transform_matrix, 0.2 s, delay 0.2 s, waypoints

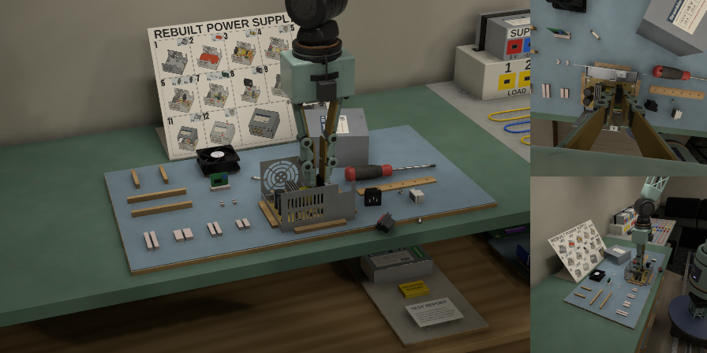R 584 115 86, 0 0 -100, -47 -88 0, 15. Base. Camera -385 1157 816, 65 -61 -46, -69 -72 -3
matrix: 0.884 -0.468 0.000 0.584 -0.468 -0.884 0.000 0.115 0.000 0.000 -1.000 0.086; gripper: 0.015
base: 0.000 0.000 0.000

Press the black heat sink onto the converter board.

matrix: 0.887 -0.462 -0.006 0.584 -0.462 -0.887 -0.008 0.115 -0.002 0.010 -1.000 0.075; gripper: 0.009
